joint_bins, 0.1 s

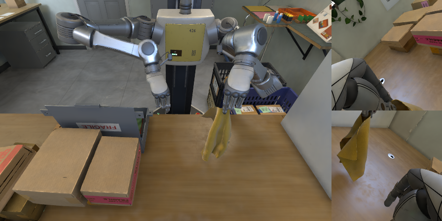R joints 92 67 -89 138 54 -61 87, 555 -97 191, -2 9 -100, 95 31 0, 24, tips 14 23 134, 17 79 136, 7 47 80, -11 44 71. L joints 61 33 -25 114 46 -106 41, 671 117 283, 8 -3 -100, -94 32 -9, 0, tips 17 -42 135, 18 -56 136, 7 -49 67, -11 -46 60. Torso joints 598. Base. Camera 1099 -71 682, -72 -3 -69, -3 100 -1

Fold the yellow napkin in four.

128 128 128 128 128 128 128 59 128 128 128 128 128 128 128 128 128 128 128 128 128 128 128 128 128 128 128 1 128 128 128 128 128 128 128 128 128 128 128 128 128 128 128 128
